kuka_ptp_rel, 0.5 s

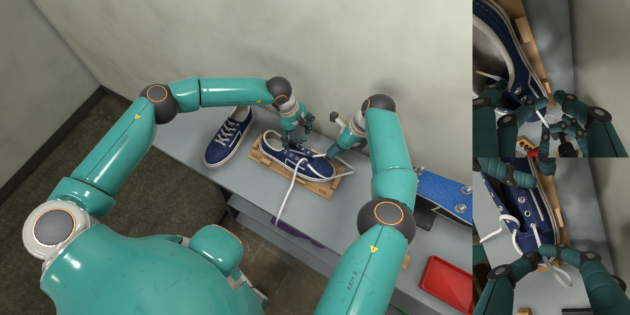R joints 90 25 -88 33 116 -81 37, 584 -107 874, -17 21 -96, 95 -23 -22, 14, tips 0 -17 146, 12 -8 134, -12 37 146. L joints 90 30 -86 62 -79 54 27, 600 0 885, 18 -34 -92, 92 -27 28, 37, tips 0 12 145, 12 -71 148, -12 -12 146. Torso joints 485. Base. Camera 144 -131 1693, 31 31 -90, 54 -84 -10

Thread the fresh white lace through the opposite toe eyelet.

R: GRIP(13.3)
L: PTP_REL {A1 2.57, A2 2.04, A3 0.65, A4 2.45, A5 1.09, A6 3.40, A7 0.31}
L: GRIP(36.6)
